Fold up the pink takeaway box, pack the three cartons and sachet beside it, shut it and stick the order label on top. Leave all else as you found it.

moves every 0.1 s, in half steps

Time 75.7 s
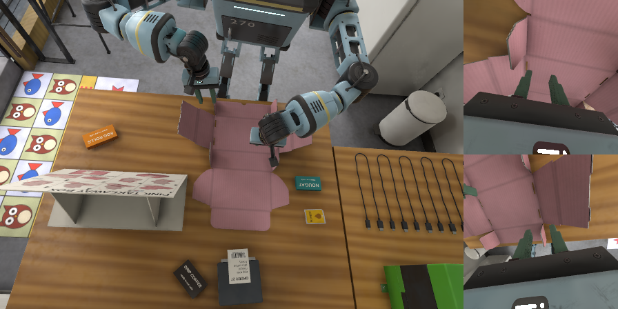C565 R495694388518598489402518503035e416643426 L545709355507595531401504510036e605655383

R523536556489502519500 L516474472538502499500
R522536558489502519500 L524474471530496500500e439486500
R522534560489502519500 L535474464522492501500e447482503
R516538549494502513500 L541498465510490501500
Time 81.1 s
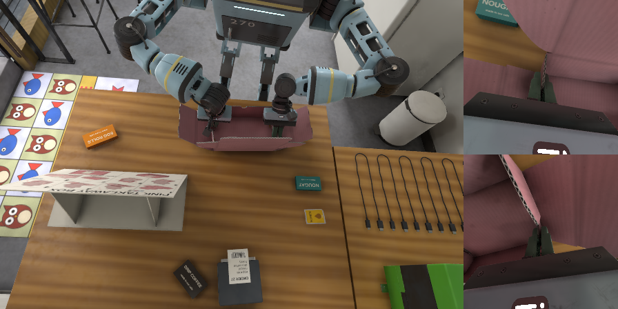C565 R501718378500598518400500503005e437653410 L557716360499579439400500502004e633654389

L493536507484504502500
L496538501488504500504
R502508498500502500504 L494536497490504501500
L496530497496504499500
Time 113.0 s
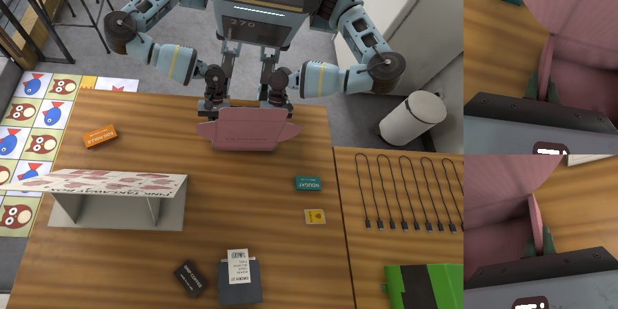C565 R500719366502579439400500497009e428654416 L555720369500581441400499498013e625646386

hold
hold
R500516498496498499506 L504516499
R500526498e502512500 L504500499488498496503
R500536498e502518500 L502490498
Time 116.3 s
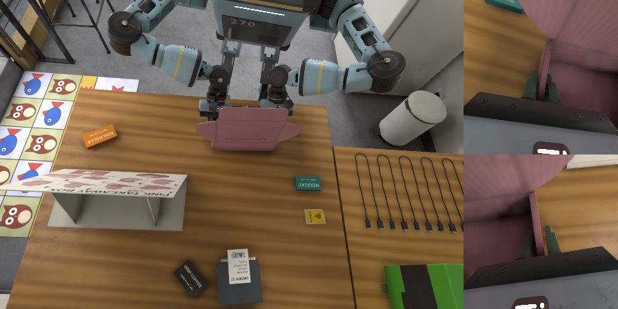C565 R499720366493580440401487494020e431652413 L556717369501578437400500497016e624645386

R497500495490504503495e509500495
R503492496489504488500
R510490499491504475484
R510494503495502479500
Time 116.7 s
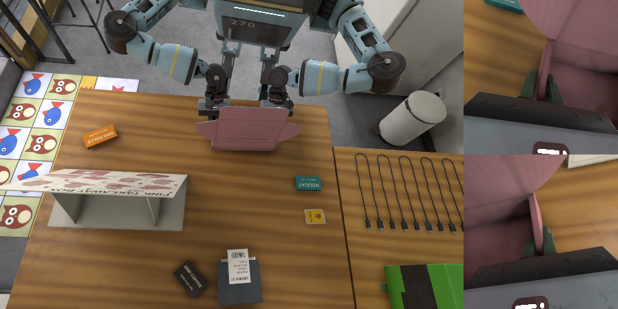C565 R500718366502579438400499496010e428652415 L556717369501577437400500497022e624645386

R500498500 L494502497
R482500500496504499500 L475502489500506500500
R459500504498510500500 L454502482500512500500
R441500506500516500500e466494526 L437502475500516500500
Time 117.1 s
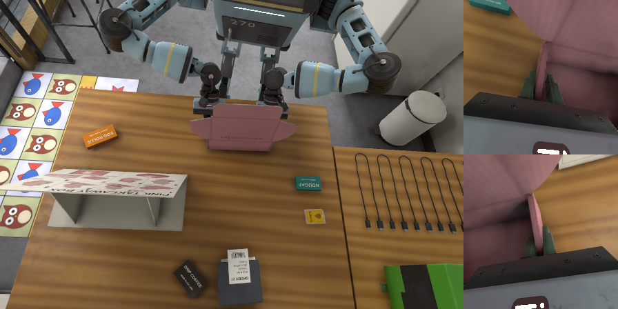C565 R494718367499578437400500501009e424653419 L549717366498577437400500503022e621645385

R433500505500518500500e468492528 L427500472500520500500
R430500507500518500500e461496535 L425500470500520500500
R432500509500518500500e463498535 L423500469500520500500
R432502509500518500500e469500534 L423502471500518500500
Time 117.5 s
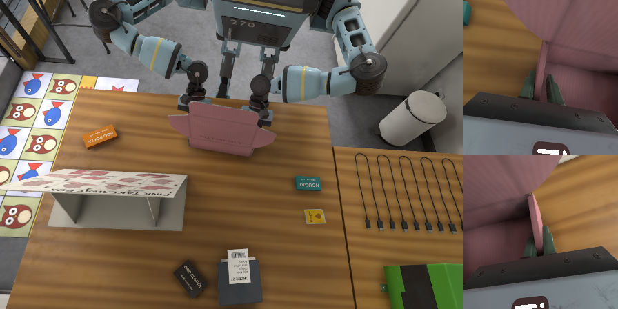C565 R479718369490578438401500516009e416652426 L532717359489578438402500518023e610645383

R432500507500518500500e469500536 L425500472500518502500
R432500507500518500500e469494536 L423500473500520502500
R432500507500518500500 L423502473500520500500
R432500507500518502500 L425500474500518500500
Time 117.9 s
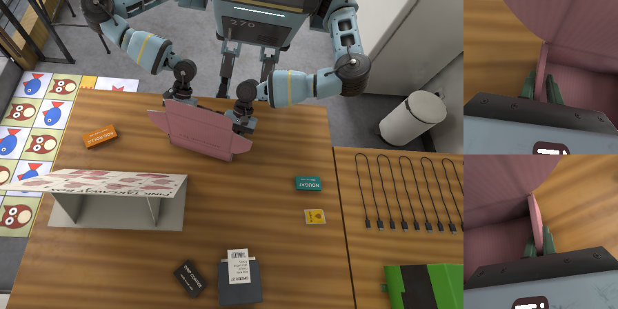C565 R464718370481578440405500530009e409651434 L515717353480578440405500532022e599646382

R434500507500518500500 L427500474500518500500
R443500504500516500500 L437500477500516500500
R457500502500514502500 L452500483500512502500
R477500503 L475500491
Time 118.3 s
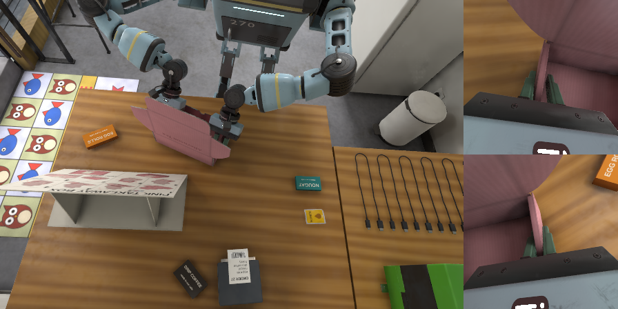C565 R452718371475578442409500540009e404652441 L502717349474578443409500542022e590647383

R494502501500502500515 L492500497500502500503
hold
hold
hold
R500494500 L502496500
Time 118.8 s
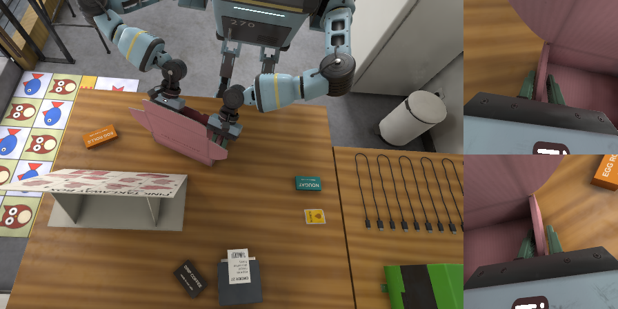C565 R452718371475578442409500541024e404652441 L502717349474578443409500542025e589648383

R500464500e497478504 L500466500
R500432500e495466509 L500432500
R500418500e492460513 L500416500
R500422502e494464511 L500422500
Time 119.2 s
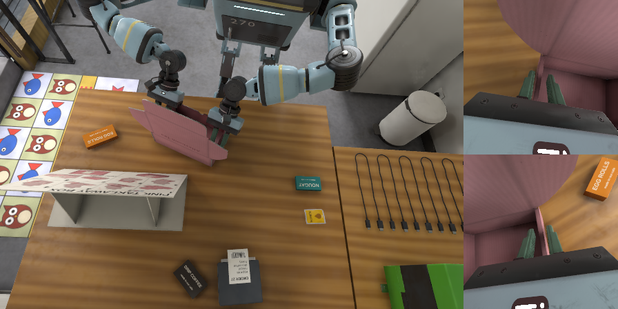C565 R452706371475578442409500540024e403646443 L502705349473578443409500542025e591640383

R500452500 L500452498
L500484498
R500500498
hold
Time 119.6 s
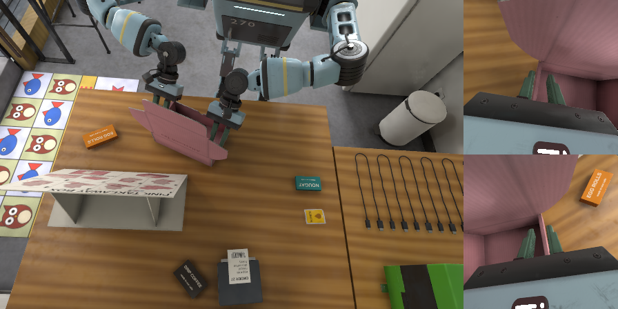C565 R452699371475578442409500540024e403643444 L502698349474578443409500542025e591636384

hold
hold
L500500502
L501500504
hold
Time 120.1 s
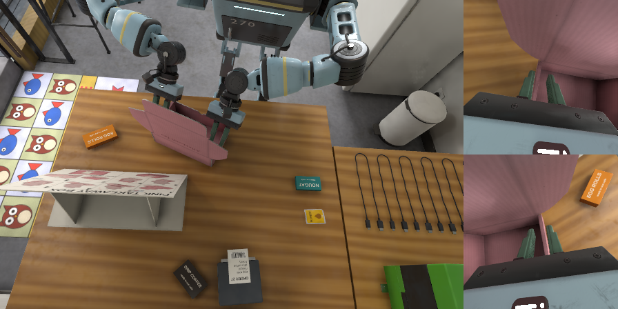C565 R452699371475578442409500540024e403643444 L502698349474578443409500542025e591636384

hold
hold
R470496512503504494540 L500480500
R438494524506508489540 L500458500
R410494526509512479540 L498442502
